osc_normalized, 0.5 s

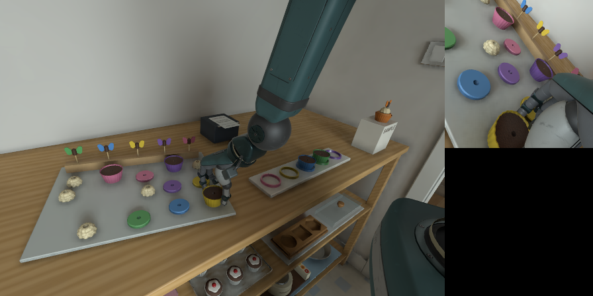R 455 -128 857, 0 0 -100, 94 -34 0, 36, tips 15 10 125, 15 79 125, 6 43 74. Base. Camera 268 265 1213, 36 -81 -47, -90 -44 7

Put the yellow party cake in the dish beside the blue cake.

[0.000, 0.000, 0.000, 0.000, 0.000, 0.000, 0.38, -0.001, 0.031, 0.000, 0.000, -0.028, 0.001, 0.000, 0.000, 0.000, 0.000, 0.000, 0.000]
